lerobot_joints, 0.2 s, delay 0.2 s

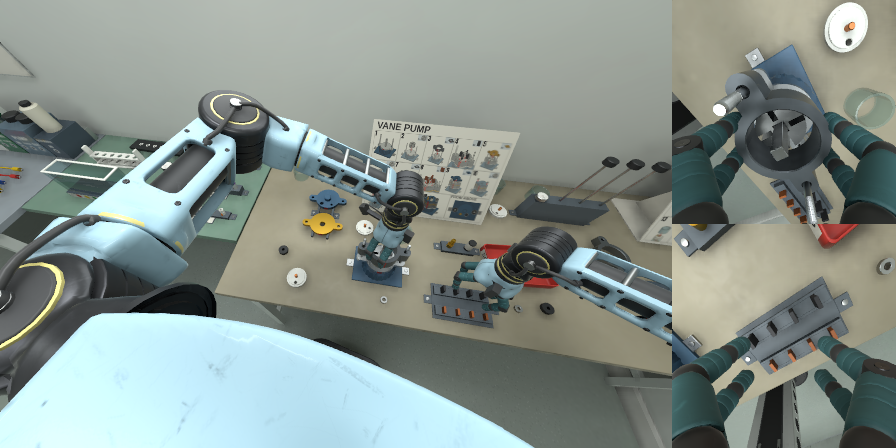R joints 79 61 -104 116 -106 71 -12, 402 -236 880, 0 0 -100, -34 -94 -1, 61, tips 18 -38 131, 19 39 131, -19 39 131, -19 -39 131. L joints 89 15 -111 94 -92 69 62, 423 4 899, -1 0 -100, 95 -31 0, 70, tips 19 42 130, 19 -44 131, -19 -44 131, -19 43 131. Torso joints 756. Base. Head 21 57. Camera 121 24 1443, 51 20 -84, 37 -93 0
{"right_j1.pos": 79.4, "right_j2.pos": 61.1, "right_j3.pos": -104.5, "right_j4.pos": 115.5, "right_j5.pos": -105.8, "right_j6.pos": 70.7, "right_j7.pos": -12.1, "right_grip.pos": 55, "right_thumb_x.pos": 18.4, "right_thumb_y.pos": -38.5, "right_thumb_z.pos": 131.0, "right_index_x.pos": 18.6, "right_index_y.pos": 39.0, "right_index_z.pos": 130.8, "right_middle_x.pos": -18.6, "right_middle_y.pos": 38.8, "right_middle_z.pos": 130.8, "right_ring_x.pos": -18.6, "right_ring_y.pos": -38.5, "right_ring_z.pos": 130.7, "left_j1.pos": 89.5, "left_j2.pos": 14.6, "left_j3.pos": -111.0, "left_j4.pos": 93.9, "left_j5.pos": -91.9, "left_j6.pos": 68.7, "left_j7.pos": 61.8, "left_grip.pos": 63, "left_thumb_x.pos": 19.4, "left_thumb_y.pos": 42.4, "left_thumb_z.pos": 130.4, "left_index_x.pos": 18.6, "left_index_y.pos": -44.2, "left_index_z.pos": 130.9, "left_middle_x.pos": -18.6, "left_middle_y.pos": -44.0, "left_middle_z.pos": 131.0, "left_ring_x.pos": -18.6, "left_ring_y.pos": 42.7, "left_ring_z.pos": 131.0, "t1.pos": 755.8, "forward.pos": 0.0, "left.pos": 0.0, "turn_left.pos": 0.0, "pan.pos": 21.5, "tilt.pos": 56.8}

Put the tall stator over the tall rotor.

{"right_j1.pos": 79.3, "right_j2.pos": 61.2, "right_j3.pos": -104.5, "right_j4.pos": 115.6, "right_j5.pos": -105.9, "right_j6.pos": 70.6, "right_j7.pos": -12.0, "right_grip.pos": 55, "right_thumb_x.pos": 18.2, "right_thumb_y.pos": -39.1, "right_thumb_z.pos": 130.4, "right_index_x.pos": 18.6, "right_index_y.pos": 38.6, "right_index_z.pos": 130.8, "right_middle_x.pos": -18.6, "right_middle_y.pos": 39.5, "right_middle_z.pos": 130.8, "right_ring_x.pos": -18.6, "right_ring_y.pos": -38.3, "right_ring_z.pos": 130.8, "left_j1.pos": 86.5, "left_j2.pos": 13.5, "left_j3.pos": -112.9, "left_j4.pos": 91.5, "left_j5.pos": -94.4, "left_j6.pos": 66.1, "left_j7.pos": 61.7, "left_grip.pos": 50, "left_thumb_x.pos": 18.4, "left_thumb_y.pos": 4.4, "left_thumb_z.pos": 121.3, "left_index_x.pos": 20.6, "left_index_y.pos": 13.8, "left_index_z.pos": 108.9, "left_middle_x.pos": -16.6, "left_middle_y.pos": 13.0, "left_middle_z.pos": 108.9, "left_ring_x.pos": -16.6, "left_ring_y.pos": -13.3, "left_ring_z.pos": 108.0, "t1.pos": 756.1, "forward.pos": 0.0, "left.pos": 0.0, "turn_left.pos": 0.0, "pan.pos": 21.5, "tilt.pos": 56.8}
